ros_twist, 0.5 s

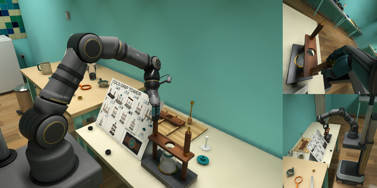R 464 -55 258, 1 0 -100, -67 -74 -1, 25, tips 13 20 105, 18 58 106, 3 57 105. Base. Camera -52 -550 708, 60 67 -44, 74 -67 -1

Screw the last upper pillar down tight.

twist: {linear: {x: 0.000, y: -0.001, z: 0.001}, angular: {x: 0.01, y: 0.00, z: 2.11}}
gripper: {position: 0.029}
thumb: {thumb_x: 0.000, thumb_y: 0.000, thumb_z: 0.000}
index: {index_x: 0.000, index_y: 0.000, index_z: 0.000}
middle: {middle_x: 0.000, middle_y: 0.000, middle_z: 0.000}
cmd_vel: {linear: {x: 0.000, y: 0.000}, angular: {z: 0.000}}
